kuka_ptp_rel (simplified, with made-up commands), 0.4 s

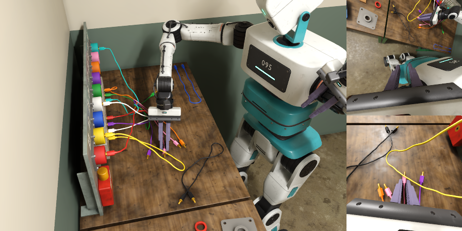R joints 83 50 -103 107 81 -47 -1, 492 -130 17, 24 40 -89, 86 -51 0, 14. L joints 134 86 -69 138 154 -101 77, 164 221 339, 3 -41 -91, 4 -91 41, 28. Torso joints 384. Base. Camera 896 660 953, -37 -66 -65, -87 49 0

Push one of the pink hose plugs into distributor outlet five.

R: PTP_REL {A1 0.58, A2 4.14, A3 0.09, A4 3.89, A5 -0.41, A6 -0.63, A7 0.23}
R: GRIP(0.0)
L: PTP_REL {A1 0.06, A2 -0.04, A3 0.04, A4 0.03, A5 0.06, A6 0.02, A7 0.09}
L: GRIP(28.7)
